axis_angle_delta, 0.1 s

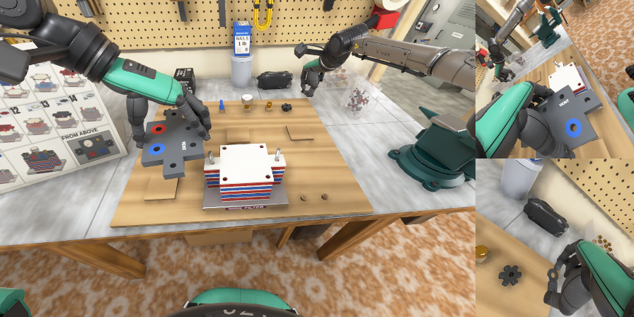R 726 -199 66, 2 0 -100, 99 11 2, 9, tips 18 29 107, 18 63 108, 6 45 65, -10 42 58, -21 41 53. L 360 136 168, -2 -2 -100, -27 96 -2, 96, tips 15 13 122, 22 -105 125, 4 -103 125, -12 -103 121, -27 -97 106. Base. Head 3 44. Camera 116 4 393, 66 4 -75, 5 -100 0

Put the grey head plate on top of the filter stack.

right position: 0.0 0.0 0.0; gripper: 0.0; thumb: 0.0 0.3 -0.2; index: 0.1 -0.5 -0.2; middle: 0.0 0.0 0.0; ring: 0.0 0.0 0.0; little: 0.0 0.0 0.0
left position: 0.0 -1.5 0.1; rotation: 0.00 0.00 1.00 9.0; gripper: 8.7; thumb: -0.1 -1.1 0.2; index: 0.0 0.9 0.3; middle: -0.1 0.4 0.0; ring: 0.1 0.5 0.1; little: 0.0 -0.2 0.0
base: 0.0 0.0 0.0
head: 0.0 -0.1
